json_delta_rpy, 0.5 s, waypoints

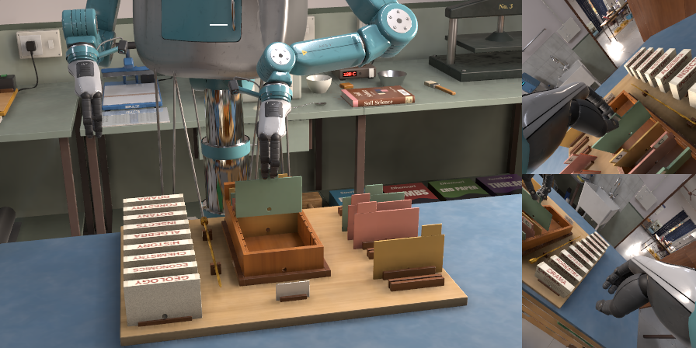R 422 -111 242, 0 0 -100, 87 49 0, 25, tips 15 27 125, 21 66 125, 4 67 125. L 401 252 177, 7 -4 -100, -93 -37 -5, 0, tips 16 -41 123, 20 -54 125, 4 -53 124. Base. Camera 1687 703 690, -88 -32 -36, -33 94 -3

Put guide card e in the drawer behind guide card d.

{"right": {"position": {"x": 0.2, "y": -0.3, "z": 0.5}, "thumb": {"thumb_x": 0.3, "thumb_y": -0.6, "thumb_z": -0.8}, "index": {"index_x": 0.0, "index_y": 0.2, "index_z": -0.1}, "middle": {"middle_x": 0.0, "middle_y": 0.3, "middle_z": -0.3}}, "left": {"position": {"x": 0.0, "y": -0.2, "z": -4.2}, "rotation": {"roll": -0.1, "pitch": 0.0, "yaw": 0.0}, "thumb": {"thumb_x": 0.5, "thumb_y": -11.9, "thumb_z": -4.6}, "index": {"index_x": 0.0, "index_y": 6.9, "index_z": -2.6}, "middle": {"middle_x": 0.7, "middle_y": 4.7, "middle_z": -2.3}}, "base": {"forward": 0.1, "left": -0.1, "turn_left": 0.0}}
